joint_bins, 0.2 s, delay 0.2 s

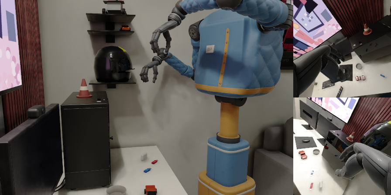R joints -24 19 37 140 53 -80 -3, 305 -367 1266, 14 21 -97, 99 3 15, 35, tips 17 21 124, 26 72 125, 6 72 124, -15 73 121. L joints 97 8 -86 107 62 -96 93, 422 -59 1438, -1 0 -100, -100 8 1, 43, tips 17 -17 124, 26 -77 125, 6 -77 125, -15 -77 121. Torso joints 726. Camera 1023 883 1386, -48 -86 -16, -87 48 0

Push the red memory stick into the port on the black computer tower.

120 124 133 126 131 137 120 94 128 128 128 128 128 128 128 128 128 128 128 128 128 128 128 128 128 128 128 116 128 128 128 128 128 128 128 128 128 128 128 128 129
